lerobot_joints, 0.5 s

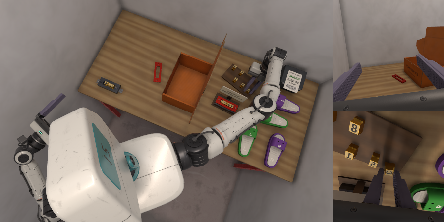R joints 54 79 -69 39 -81 96 4, 258 -688 871, -24 25 -94, -71 -70 0, 23. L joints -16 31 25 135 109 -59 139, 384 166 1122, 51 -86 0, -85 -51 14, 128. Torso joints 399. Base. Camera 54 -131 1940, 22 -8 -97, -33 -95 0
{"right_j1.pos": 53.9, "right_j2.pos": 79.2, "right_j3.pos": -68.9, "right_j4.pos": 39.3, "right_j5.pos": -81.5, "right_j6.pos": 96.0, "right_j7.pos": 3.5, "right_grip.pos": 18, "left_j1.pos": -15.8, "left_j2.pos": 31.1, "left_j3.pos": 25.2, "left_j4.pos": 135.5, "left_j5.pos": 108.7, "left_j6.pos": -59.0, "left_j7.pos": 139.0, "left_grip.pos": 100, "t1.pos": 398.8, "forward.pos": 0.0, "left.pos": 0.0, "turn_left.pos": 0.0}

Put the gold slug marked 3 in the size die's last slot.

{"right_j1.pos": 53.1, "right_j2.pos": 78.8, "right_j3.pos": -69.1, "right_j4.pos": 38.8, "right_j5.pos": -80.9, "right_j6.pos": 95.1, "right_j7.pos": 3.2, "right_grip.pos": 0, "left_j1.pos": -15.8, "left_j2.pos": 31.1, "left_j3.pos": 25.2, "left_j4.pos": 135.5, "left_j5.pos": 108.7, "left_j6.pos": -59.0, "left_j7.pos": 139.0, "left_grip.pos": 100, "t1.pos": 398.8, "forward.pos": 0.0, "left.pos": 0.0, "turn_left.pos": 0.0}
